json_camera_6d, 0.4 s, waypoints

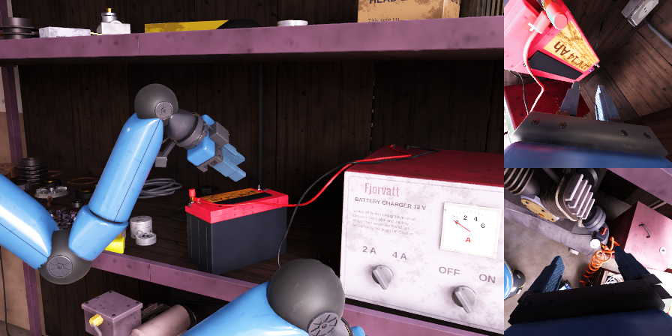R 117 300 568, 29 78 56, 95 -30 -7, 94. L -32 -2 935, 61 48 63, -6 -76 65, 32. Camera 1216, 0 -98 -21
{"right": {"position": [0.117, 0.300, 0.568], "rotation": [-0.119, -0.553, 0.824, 0.950, -0.305, -0.067], "gripper": 0.094}, "left": {"position": [-0.032, -0.002, 0.935], "rotation": [-0.788, 0.434, 0.436, -0.061, -0.760, 0.647], "gripper": 0.032}}

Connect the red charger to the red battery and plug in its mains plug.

{"right": {"position": [0.117, 0.300, 0.568], "rotation": [-0.120, -0.553, 0.824, 0.950, -0.305, -0.067], "gripper": 0.094}, "left": {"position": [0.009, -0.004, 0.937], "rotation": [-0.692, 0.017, 0.721, 0.365, -0.854, 0.370], "gripper": 0.032}}
